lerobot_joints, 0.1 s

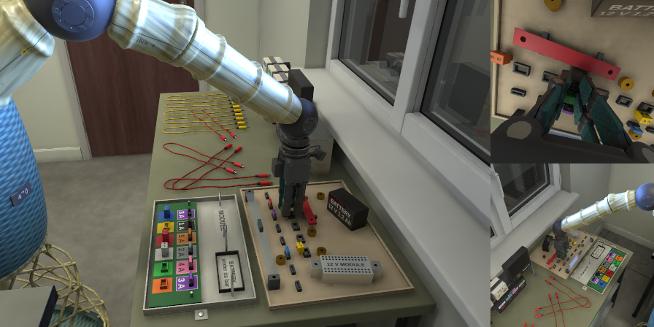R joints 131 -14 30 81 -18 -52 20, 775 177 39, -1 1 -100, 36 -93 -1, 17. Torso joints 488. Base. Camera 804 -604 620, -15 84 -51, 98 18 0
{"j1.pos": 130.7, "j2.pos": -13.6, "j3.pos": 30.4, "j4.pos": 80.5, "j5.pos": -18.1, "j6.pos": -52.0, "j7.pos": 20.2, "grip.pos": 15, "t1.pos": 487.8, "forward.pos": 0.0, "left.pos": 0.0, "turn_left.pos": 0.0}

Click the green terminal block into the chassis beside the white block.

{"j1.pos": 131.6, "j2.pos": -13.3, "j3.pos": 30.7, "j4.pos": 80.7, "j5.pos": -17.9, "j6.pos": -52.6, "j7.pos": 20.1, "grip.pos": 0, "t1.pos": 487.9, "forward.pos": 0.1, "left.pos": 0.0, "turn_left.pos": 0.0}
